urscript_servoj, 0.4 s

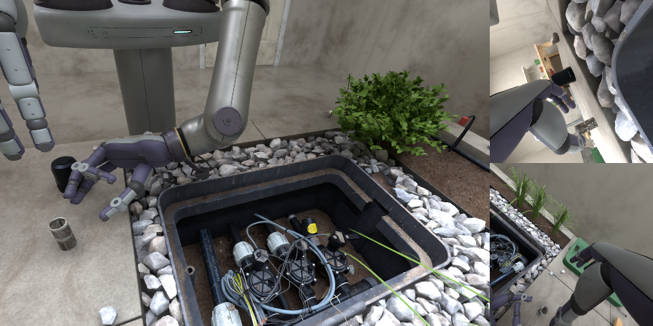R joints 6 35 101 107 -13 -124, 558 -239 816, 0 0 -100, 100 0 0, 106, tips 16 -12 136, 28 115 137, 6 116 138, -18 116 134. L joints -13 96 53 74 57 141, 513 -219 617, 51 -80 -32, 84 53 2, 56, tips 17 -15 137, 26 -88 138, 6 -88 138, -11 -31 88. Camera 875 -184 967, -63 45 -63, 50 86 11
servoj([0.0968, 0.6082, 1.7697, 1.8678, -0.2267, -2.1690]) # right
rq_move(0) # right
set_thumb([0.016, -0.012, 0.136]) # right
set_index([0.028, 0.115, 0.137]) # right
set_middle([0.006, 0.116, 0.138]) # right
set_ring([-0.018, 0.116, 0.134]) # right
servoj([-0.2230, 1.6760, 0.9192, 1.2926, 1.0013, 2.4552]) # left
rq_move(119) # left
set_thumb([0.017, -0.015, 0.137]) # left
set_index([0.026, -0.088, 0.138]) # left
set_middle([0.006, -0.088, 0.138]) # left
set_ring([-0.011, -0.031, 0.088]) # left

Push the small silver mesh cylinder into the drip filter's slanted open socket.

servoj([-0.2227, 1.6949, 0.8945, 1.3106, 1.0178, 2.4710]) # left
set_middle([0.005, -0.088, 0.138]) # left
set_ring([-0.011, -0.030, 0.088]) # left
